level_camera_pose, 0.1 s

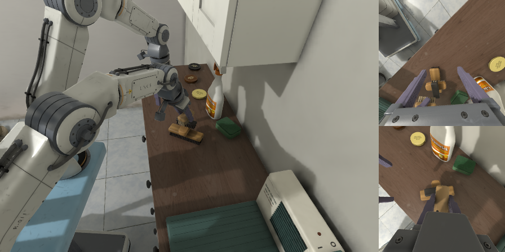R 13 544 629, 29 88 37, 79 0 -61, 31. L -76 538 738, 6 100 -2, 40 -1 92, 80. Camera 683, 3 69 73, 100 -5 0
R503636407529588537579500439031 L481634435506600498540499592080

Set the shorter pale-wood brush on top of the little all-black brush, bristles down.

R504638413522588541588500453000
